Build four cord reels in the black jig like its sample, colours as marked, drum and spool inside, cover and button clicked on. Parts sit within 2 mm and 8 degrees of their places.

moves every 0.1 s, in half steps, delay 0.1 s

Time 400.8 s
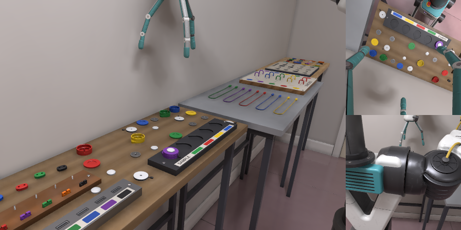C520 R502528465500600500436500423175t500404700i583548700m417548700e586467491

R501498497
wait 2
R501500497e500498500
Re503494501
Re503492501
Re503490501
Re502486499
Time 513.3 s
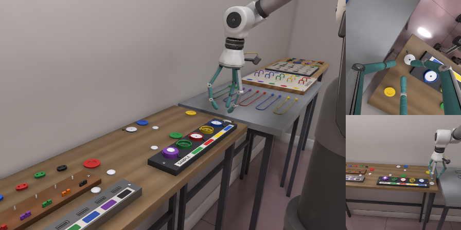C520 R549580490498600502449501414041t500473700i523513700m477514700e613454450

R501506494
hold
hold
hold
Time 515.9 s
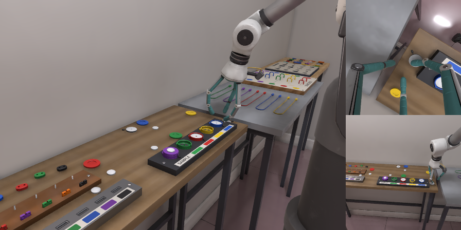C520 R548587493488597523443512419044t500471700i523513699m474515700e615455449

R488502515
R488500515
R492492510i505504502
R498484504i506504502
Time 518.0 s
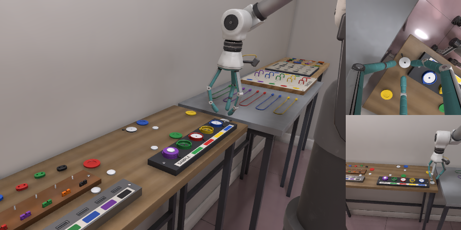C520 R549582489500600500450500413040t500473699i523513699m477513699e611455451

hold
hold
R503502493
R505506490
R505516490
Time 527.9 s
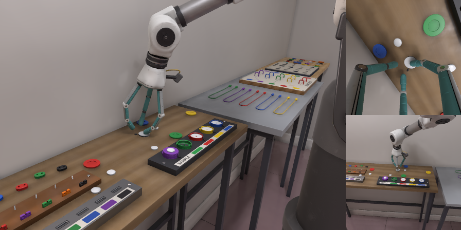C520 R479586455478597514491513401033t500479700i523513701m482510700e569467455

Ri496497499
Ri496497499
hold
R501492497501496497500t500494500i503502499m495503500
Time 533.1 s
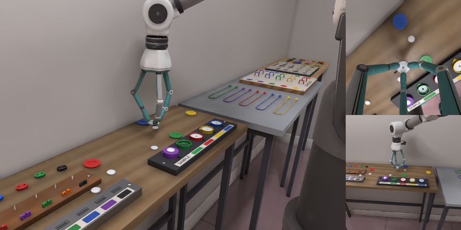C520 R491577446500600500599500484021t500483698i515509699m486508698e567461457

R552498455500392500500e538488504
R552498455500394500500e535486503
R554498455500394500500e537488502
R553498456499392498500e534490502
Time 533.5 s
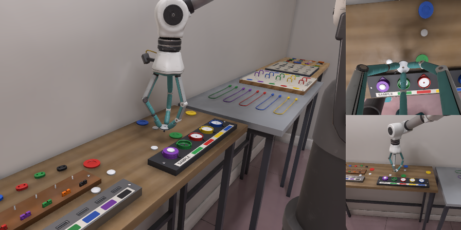C520 R500577439500600500590500543021t500483698i515509699m486508698e573459457

R554498455499392498500e534488502
R551500457500394500500
R546506461500404500500
R536510467500418500500
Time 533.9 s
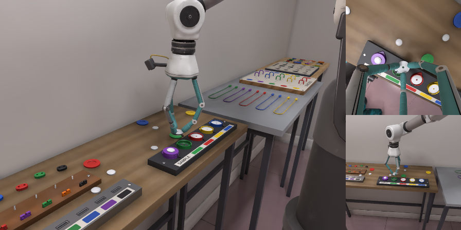C520 R508577432500600500549500587021t500483698i515509699m486508698e578457458

R524516478499444498500
R511516488
R505512492500488500500
R501506494500496500500
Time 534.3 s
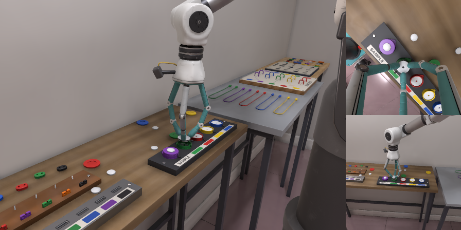C520 R512580429500600500521500598021t500483698i515509699m486508698e580457458

hold
R501498497
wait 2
R502502499
R503508501
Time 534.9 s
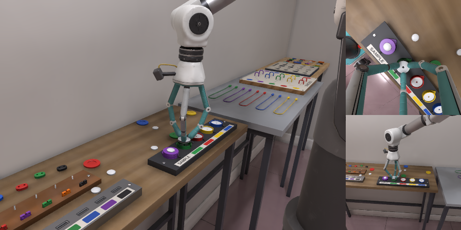C520 R512580429500600500520500598021t500483698i515509699m486508698e580458458

R503512501
R502512499
R501510497
R501508497
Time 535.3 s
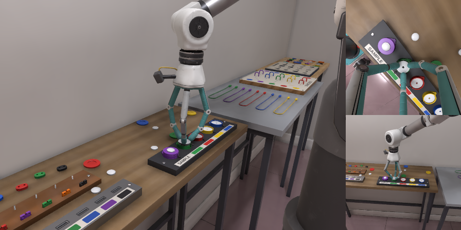C520 R512583430500600500520500598021t500483698i515509699m486508698e579458457

hold
hold
R501500497
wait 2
Rt500510497i486491495m513492495
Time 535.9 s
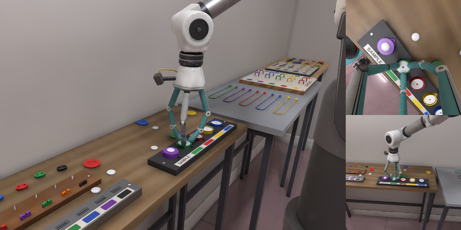C520 R512583430500600500520500598021t500483698i515509699m486508698e579459457

Rt500504499i493496498m506497498
Rt500496501i502501500m497502500
Rt500493501i505502501m494504501
Rt500493501i506503501m493504501
Rt500493502i507504502m494504502
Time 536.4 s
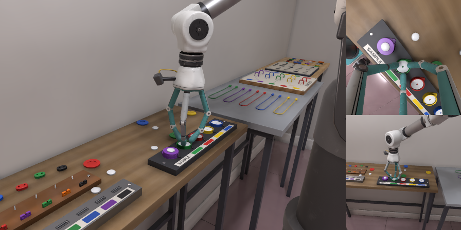C520 R512584430500600500520500598027t500479699i516509698m483510699e579459457

Rt500498501i506504502m498501501
Rt500501500i506503502
R501494497i507504502m501499500
R501482497i502501500
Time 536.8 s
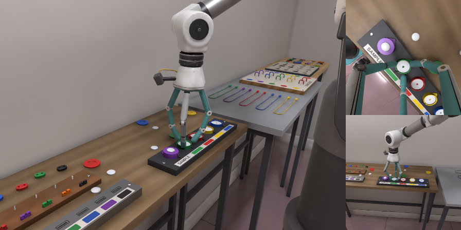C520 R512584430500600500520500598036t500476700i522513700m479512700e579459457

R487468492500504500500i498499500
R462458482500510500500i497498499
R429460467500516500500e442492502
R399472454500522500500
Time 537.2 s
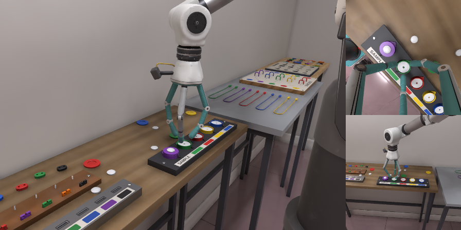C520 R509579428500600500523500597035t500477700i521512700m480512700e578458458

R379486445502526499500
R368494440500528500500
R365498440501528502500
R365496440501526502500
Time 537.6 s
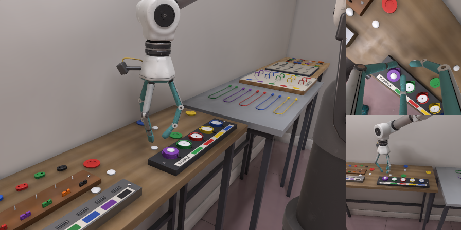C520 R490577420501600500536500593034t500477700i521512699m480512700e560460456

R365496440501526502500
R365498440500526500500e379522450
R376504442500526500500
R397514452501522502500
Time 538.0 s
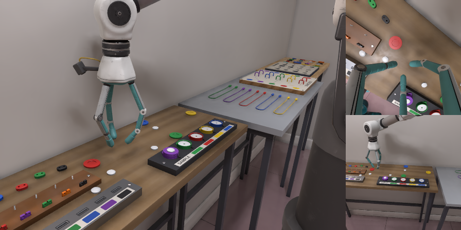C520 R467577411501600500550500587034t500477700i521512699m480512700e539464449

R427522464501516502500
R459524481
R485520491
R498512497
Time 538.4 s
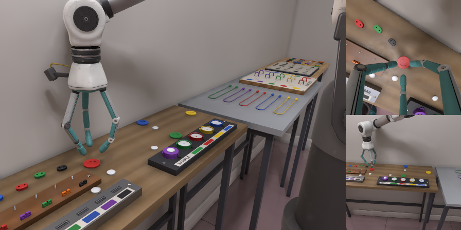C520 R456581405501600500557499582034t500477700i521512699m480512700e526468442

hold
hold
hold
R502502499t500497500i502501500m498501500
R502508499t500493500i506504500m494504500
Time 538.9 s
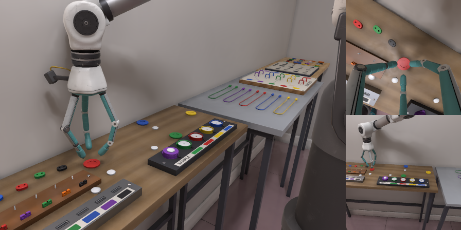C520 R455582405500600500557500582034t500477700i521512699m480512700e526469441

R502518499i505503500
R501528497
R501532497
R501532497
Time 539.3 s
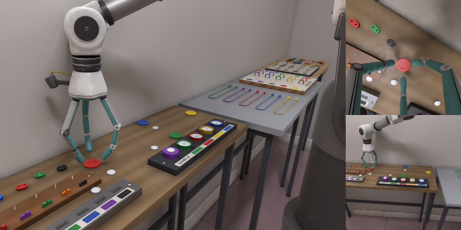C520 R456585406500600500557500582048t500470700i526515699m474515700e526470441

R501526497
R501518497
hold
hold
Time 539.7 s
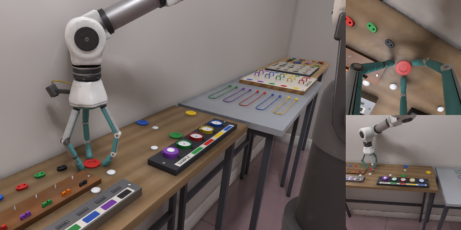C520 R456589406500600500557500582048t500470700i526515699m474516700e525473439

hold
Rt500505500i496498500m504497500
hold
Rt500505500i496498500
Rt500505500i496498500m504497500
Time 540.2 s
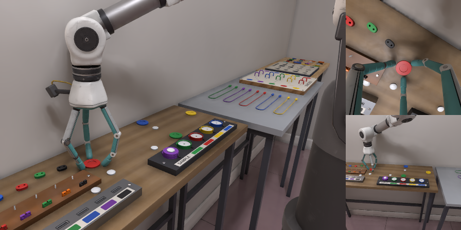C520 R455589405500600500557500582042t500474700i523514699m475515700e525473439

Rt500505500i496497500m504497500
Rt500501500i500499500m504497500
Rt500504499i495497499m505497499
Rt500510497i488493496m512493496
Rt500516495i481489493m519489493
Ri481489493m519489493
R502500499t500513496i483490494m517490494
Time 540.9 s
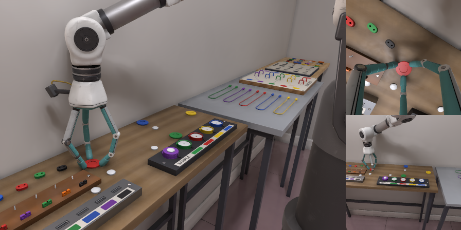C520 R455589405500600500557500582029t500481698i518511698m480511698e525473439

R502500499500502500500t500507498i488493497m513493497
R502494499t500509497i487492496m513492496
R502488499t500510497i485492495m515492495
R503476498
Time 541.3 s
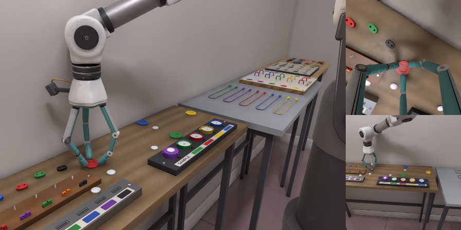C520 R455589405500600500558500581027t500482698i517510698m481510698e525473439

R503460498
R516446506
R538436518
R569444536
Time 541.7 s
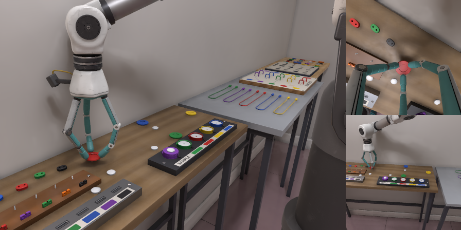C520 R456583406500600500558500581027t500482698i517510698m481510698e527470441

R599462553
R617482562e612468556
R626494566
R627496568
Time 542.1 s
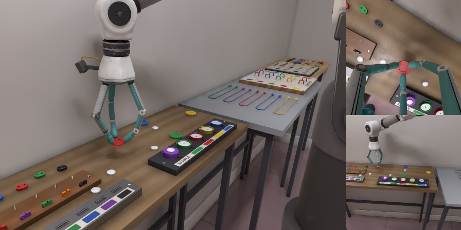C520 R472577415500600500558500581027t500482698i517510698m481510698e541464450

R630498568
R630498568
R630498568
R629498567
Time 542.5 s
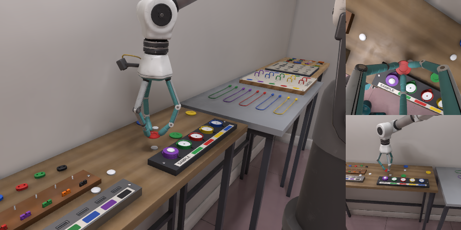C520 R493577427500600500558500581027t500482698i517510698m481510698e562460456

R627498568e638474503
R620500563e624476496
R604502557e604478492
R578508540
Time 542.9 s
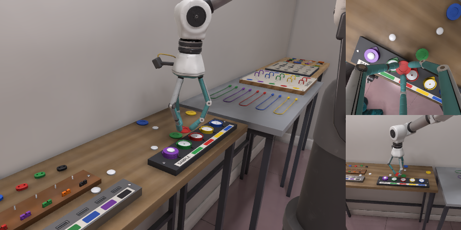C520 R514577438500600500558500581027t500482698i517510698m481510698e584456457

R546514523
R520514509
hold
hold
